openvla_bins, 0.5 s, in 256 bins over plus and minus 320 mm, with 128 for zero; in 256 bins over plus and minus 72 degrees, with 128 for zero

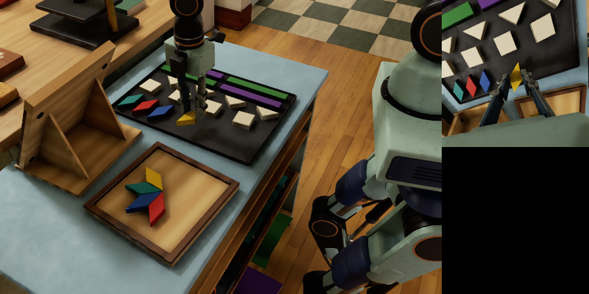R -68 -94 988, -1 71 70, 82 40 -40, 31. Base. Camera 689, 0 -72 -70

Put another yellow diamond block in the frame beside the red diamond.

126 144 98 127 163 162 50 128 128 128
